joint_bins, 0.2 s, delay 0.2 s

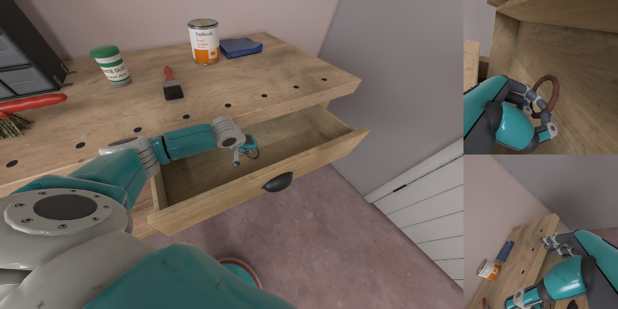R joints 34 68 12 128 -90 53 -65, 333 -159 1202, 30 95 7, 91 -26 -31, 63, tips 10 -8 81, 14 69 82, 3 70 83, -8 70 80, -19 69 68. L joints 43 49 -51 96 46 -52 -4, 405 169 846, 16 21 -96, -76 65 1, 0, tips 10 -23 71, 13 -33 73, 4 -29 42, -6 -29 37, -15 -28 33. Torso joints 363. Camera 104 39 1247, 53 33 -79, 53 -85 0

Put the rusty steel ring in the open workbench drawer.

128 128 128 128 128 128 128 255 128 128 128 128 128 128 128 128 128 128 128 128 128 128 128 124 123 128 118 118 134 133 0 128 128 128 128 128 128 128 128 128 128 128 128 128 128 128 128
